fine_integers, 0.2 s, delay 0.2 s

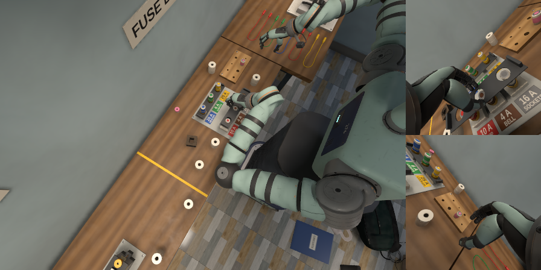R 426 -299 151, 0 0 -100, 99 16 0, 47, tips 12 10 105, 18 69 106, 3 69 106. L 422 0 98, 0 0 -100, -100 0 0, 30, tips 12 -17 104, 18 -59 105, 3 -61 105. Base. Camera 370 397 860, 14 -27 -95, -86 -51 2
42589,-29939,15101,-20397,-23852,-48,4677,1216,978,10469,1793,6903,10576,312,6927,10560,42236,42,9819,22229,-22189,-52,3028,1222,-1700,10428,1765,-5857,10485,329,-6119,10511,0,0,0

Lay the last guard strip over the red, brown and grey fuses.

42588,-29920,15109,-20402,-23859,-39,4703,1224,953,10468,1790,6924,10576,315,6934,10556,42271,-127,7656,22416,-22183,114,1548,1291,-2413,10314,1759,-5542,10463,332,-5861,10451,-3,-9,-4
